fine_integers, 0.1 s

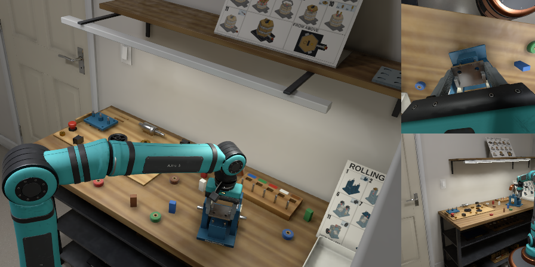R 557 -250 125, 0 0 -100, -45 89 0, 72. Base. Camera -253 -735 1014, 68 51 -53, 64 -77 9
55722,-25005,12486,7213,-30562,-33,7159,0,0,0

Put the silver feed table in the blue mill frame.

55735,-25013,10035,7220,-30581,-39,6164,-6,-9,0
